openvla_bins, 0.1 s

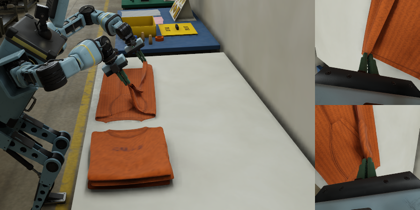R -142 -106 1835, 53 76 38, 85 -50 -18, 4. L -82 -264 2328, 53 77 36, -85 50 18, 4. Base. Camera 1584, -3 -91 -41

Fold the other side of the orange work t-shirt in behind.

124 135 131 128 129 125 15 125 131 129 128 130 125 0 128 128 128
